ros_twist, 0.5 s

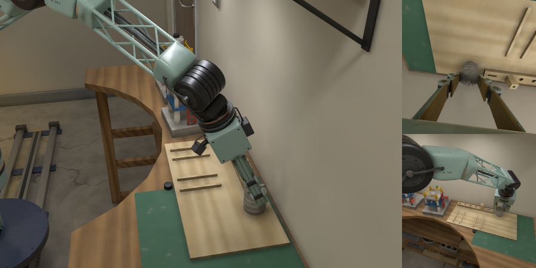R 955 -642 77, 43 0 -91, 0 100 0, 57. Camera 662 -1455 772, 16 84 -53, 98 -19 -1

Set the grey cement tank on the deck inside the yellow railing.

twist: {linear: {x: -0.038, y: 0.117, z: 0.119}, angular: {x: 0.00, y: 0.01, z: 0.03}}
gripper: {position: 0.047}
